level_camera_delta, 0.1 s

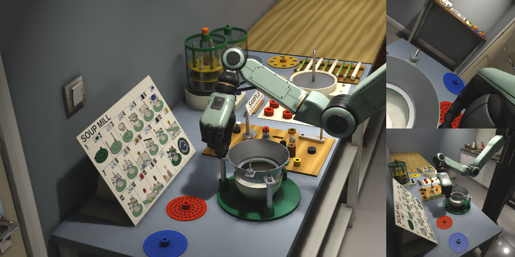R 28 911 1478, -2 100 -3, -50 -3 -87, 7, tips 20 36 149, 22 71 151, 8 54 78, -13 51 69. Base. Camera 1059, -3 49 87, 100 6 0

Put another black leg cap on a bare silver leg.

R500498500500500500501t500499500i500501500m500500500r500500500 B500500500
